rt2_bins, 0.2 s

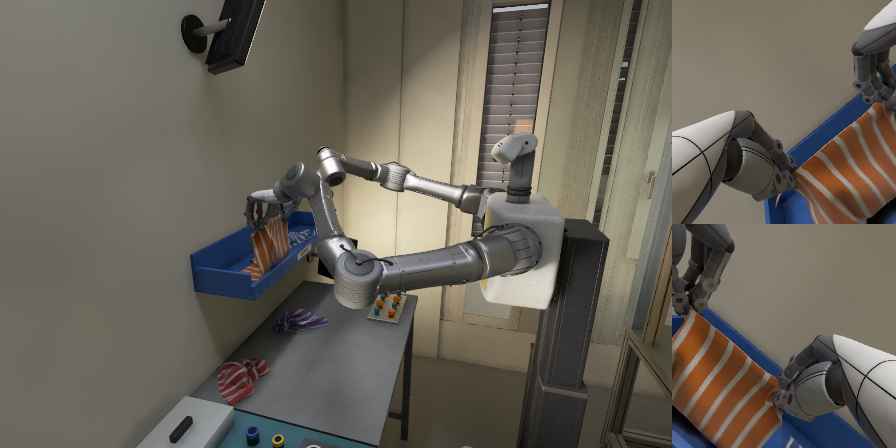R 799 34 496, 34 6 -94, 93 16 34, 0, tips 19 51 133, 24 66 135, 6 59 136, -11 58 132. L 799 209 514, 34 -5 -94, -93 13 -34, 0, tips 17 -44 135, 28 -53 135, 6 -53 135, -11 -51 132. Base. Camera 216 1178 831, 31 -91 -28, -95 -32 -1

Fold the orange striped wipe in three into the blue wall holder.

0 134 128 134 128 125 128 255 128 128 128 128 128 128 128 128 128 128 128 128 134 128 134 128 125 130 254 128 128 128 128 128 128 128 128 128 128 128 128 128 128 128
